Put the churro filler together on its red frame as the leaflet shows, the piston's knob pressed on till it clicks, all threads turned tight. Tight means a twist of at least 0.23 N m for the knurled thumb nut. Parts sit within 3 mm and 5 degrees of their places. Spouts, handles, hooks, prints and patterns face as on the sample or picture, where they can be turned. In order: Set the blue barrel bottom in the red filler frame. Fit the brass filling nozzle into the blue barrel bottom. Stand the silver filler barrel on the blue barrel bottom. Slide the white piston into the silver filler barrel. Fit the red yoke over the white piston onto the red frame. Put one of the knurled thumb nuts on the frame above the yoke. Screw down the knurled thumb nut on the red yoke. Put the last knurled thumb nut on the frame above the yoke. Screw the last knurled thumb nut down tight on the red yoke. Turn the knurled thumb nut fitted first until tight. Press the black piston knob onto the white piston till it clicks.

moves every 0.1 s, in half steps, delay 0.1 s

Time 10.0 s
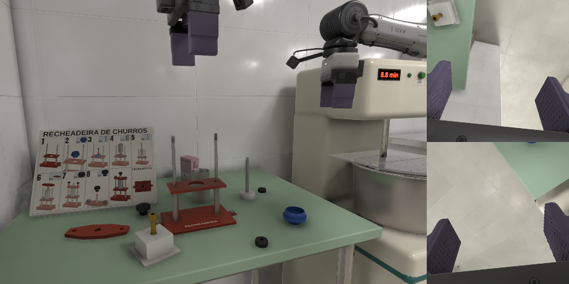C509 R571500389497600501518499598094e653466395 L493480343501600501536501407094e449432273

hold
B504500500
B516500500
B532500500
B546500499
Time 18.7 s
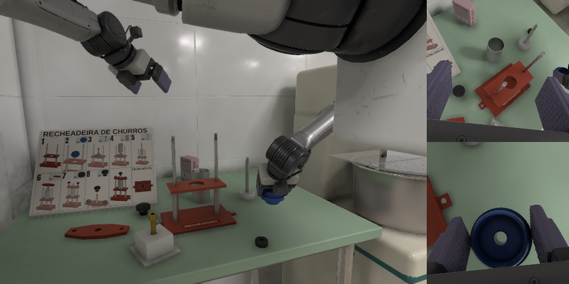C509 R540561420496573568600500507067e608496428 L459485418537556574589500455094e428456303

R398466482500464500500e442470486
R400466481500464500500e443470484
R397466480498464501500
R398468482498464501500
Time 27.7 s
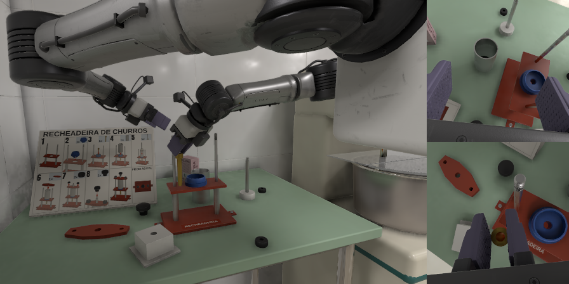C509 R475527414443572540557500582020e580482418 L459512445572556541549500413094e437477345

R541490567500530500500
R525500542500520500500
R512506523502510499500
R503508507
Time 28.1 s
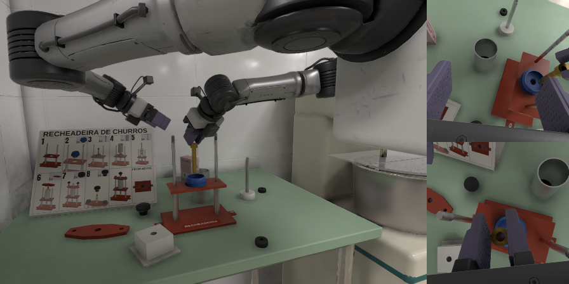C509 R484524428453572551574500567020e585481422 L459512445572556541549500413094e437477345

R501504502
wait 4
R499500498
hold
hold
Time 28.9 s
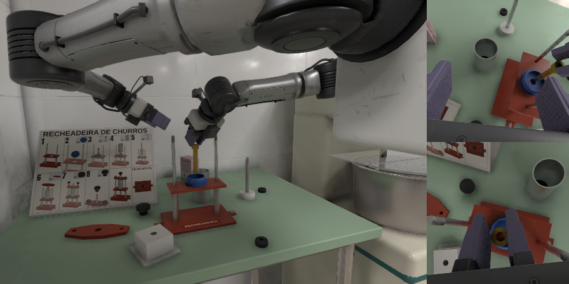C509 R484525429454572552575500566020e585481422 L459512445572556541549500413094e437477345

hold
R499502498
R499506498
R500512500
R500518500e502504499
R500522500e499506498
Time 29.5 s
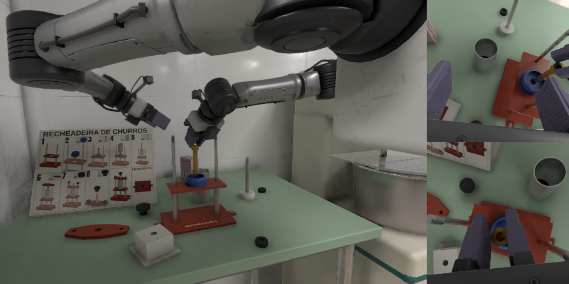C509 R484526429454572552575500566020e585482422 L459512445572556541549500413094e437477345

R498522501
R500518500
R500510500
hold
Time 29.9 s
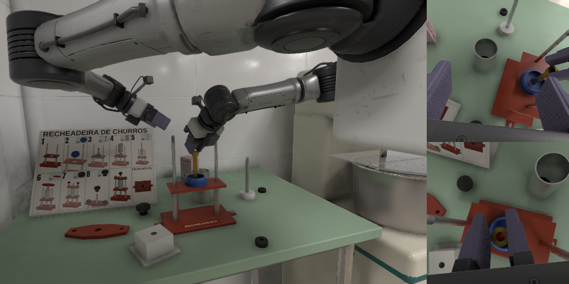C509 R484531429454572552575500566020e584484421 L459513444572556541549500413094e437477345

hold
R500500500
hold
R500502500
R500512500
R499526498
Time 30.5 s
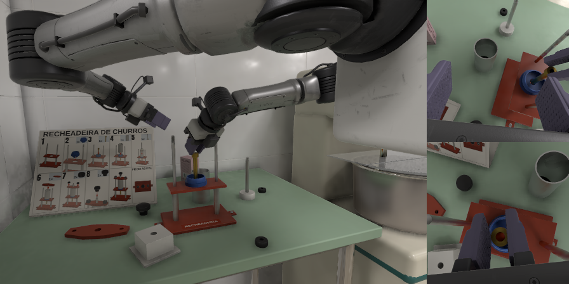C509 R484531429454572552575500566020e584484421 L459512445572556541549500413094e437477345

R500546500
R500562500
R501564502
R502554499
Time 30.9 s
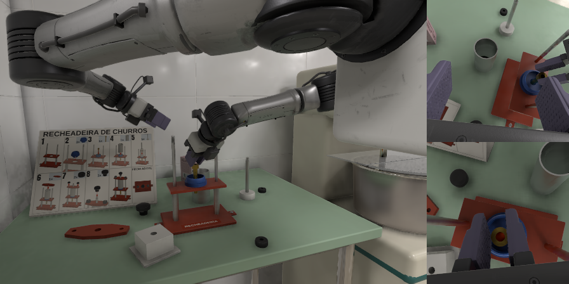C509 R484542429454572552575500566020e584490419 L459512445572556541549500413094e437477345

R500536500
R500518500
hold
hold
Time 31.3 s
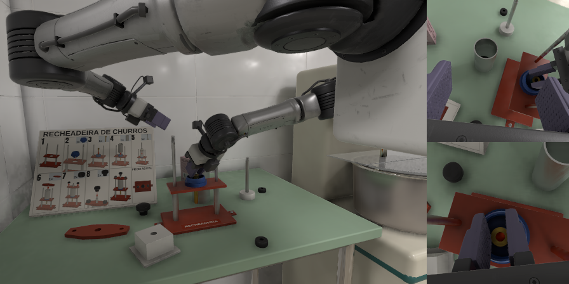C509 R484549429454572552575500566020e584495418 L459512445572556541549500413094e437477345

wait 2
R500500500498500501510
R500500500498500501505
R500500500500500500500
hold
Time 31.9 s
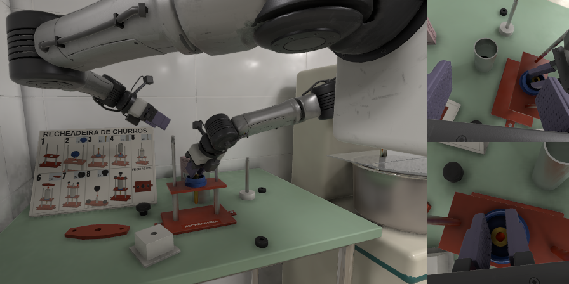C509 R484549429454572552575500566020e584495418 L459512445572556541549500413094e437477345

hold
hold
R500498500 L501502502
R503490497 L506508504499496503500
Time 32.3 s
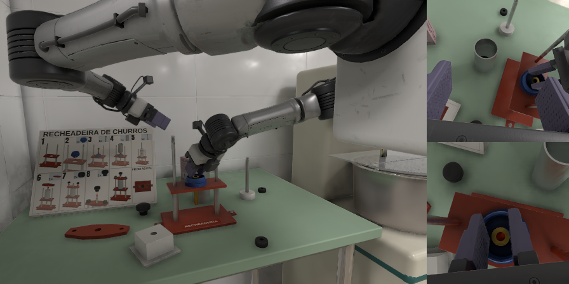C509 R484548429454572552575500566025e584495418 L459512445572556541549500413094e437477345

R509480492 L513518510497492508500
R528470485497498499500e525476522 L524534520491486515500
R550466480497496497500e540468532 L537552530485480520500
R577472477496496495500 L549564537482472523500
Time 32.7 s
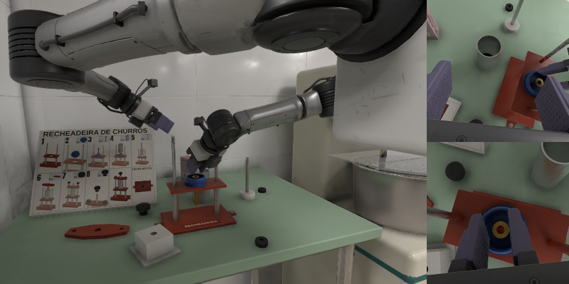C509 R487545427454572551574500567025e586493420 L462516447567561543554500416094e437476346

R594486474496496495540 L553574540479468527500
R602494475496496495540 L553576540475468528500
R599498482496496495540 L555576541475468527500
R585498510496496495540e577484527 L555574541471466524500e567470588
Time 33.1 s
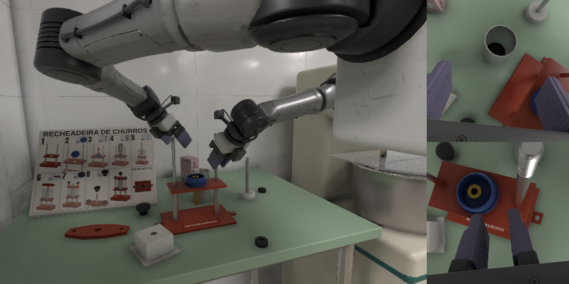C509 R504541422454575548572500569025e601489428 L472531455545578544570500429094e443473356

R570500539494496496540 L554574538470466522500e580478592
R554500572493496494535 L548564536473470518500e582492586
R541502593495496493500 L542556530476474515500
R533502604496496495500 L530542519481480513500
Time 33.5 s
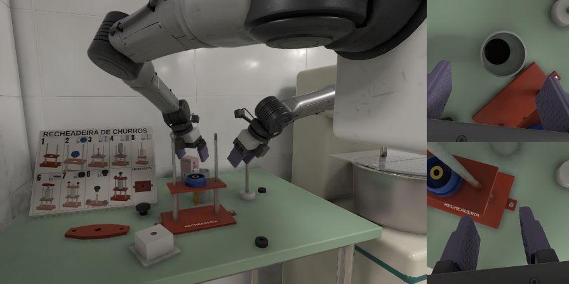C509 R520540428455578544570500571051e616485432 L483546463522591535585499447094e458469374

R531500604497496497500 L518526512488488507500
R532498606497496497500 L509512505
R532498606496496495500
R527500597496496495500
